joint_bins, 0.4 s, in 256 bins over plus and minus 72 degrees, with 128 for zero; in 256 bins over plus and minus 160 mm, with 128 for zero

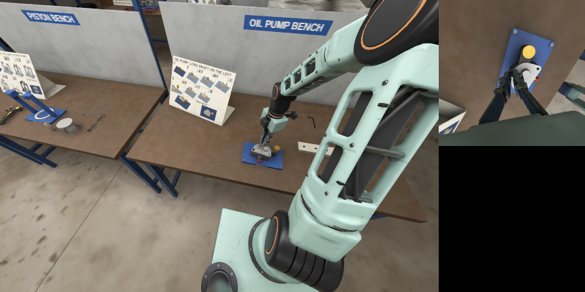R joints 10 29 16 113 -13 39 -108, 474 28 86, 0 0 -100, -84 -54 0, 8. Torso joints 395. Base. Camera -9 151 671, 56 13 -82, 22 -98 0

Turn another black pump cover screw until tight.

110 127 106 128 145 127 203 0 128 128 128 128
